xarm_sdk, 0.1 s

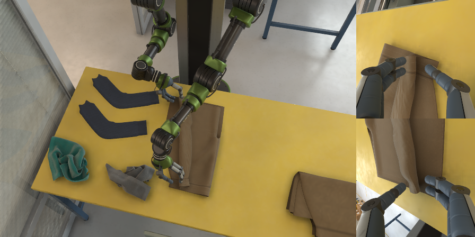R 322 -86 845, 25 55 -80, 1 -82 -57, 36, tips 0 -27 145, 12 26 146, -12 26 146. L 757 -44 844, 42 53 -74, 13 -84 -52, 36, tips 0 27 145, 12 -26 146, -12 -26 146. Base. Camera 1232 66 2328, -47 -8 -88, -10 99 -3
right.set_servo_cartesian([322.3, -85.9, 845.0, -144.7, -12.1, -7.6])
right.set_gripper_position(243)
right.move_thumb(0.0, -27.2, 145.5)
right.move_index(11.5, 25.7, 146.2)
right.move_middle(-11.5, 26.3, 146.4)
left.set_servo_cartesian([756.6, -44.1, 844.0, -144.7, -25.0, -7.7])
left.set_gripper_position(242)
left.move_thumb(0.0, 26.8, 145.3)
left.move_index(11.5, -26.2, 146.5)
left.move_middle(-11.5, -26.1, 146.4)
base.move(0.0, 0.0, 0.0)

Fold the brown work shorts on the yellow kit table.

right.set_servo_cartesian([323.0, -85.3, 845.1, -145.2, -11.9, -7.5])
right.set_gripper_position(245)
right.move_thumb(0.0, -27.3, 145.9)
right.move_index(11.5, 25.9, 146.1)
right.move_middle(-11.5, 26.4, 146.4)
left.set_servo_cartesian([755.9, -43.4, 844.4, -145.2, -24.9, -7.5])
left.set_gripper_position(240)
left.move_thumb(0.0, 27.0, 145.7)
left.move_index(11.5, -26.1, 146.5)
left.move_middle(-11.5, -26.3, 146.4)
base.move(0.0, 0.1, 0.0)
